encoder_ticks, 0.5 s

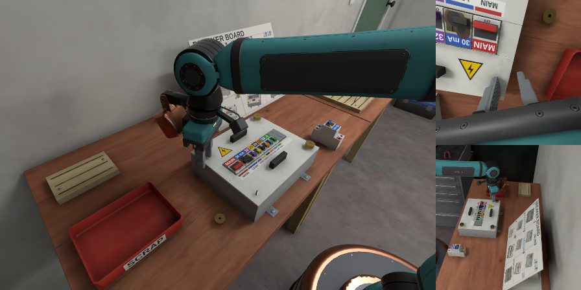R joints -3 2 99 0 79 -2, 674 36 84, 0 0 -100, -8 100 0, 32. Base. Camera 488 373 460, 31 -69 -66, -90 -43 3
2011,2069,3176,2050,2943,2029,32,0,0,2048

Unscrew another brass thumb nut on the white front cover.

2033,2087,3156,2048,2946,2008,32,0,0,2047
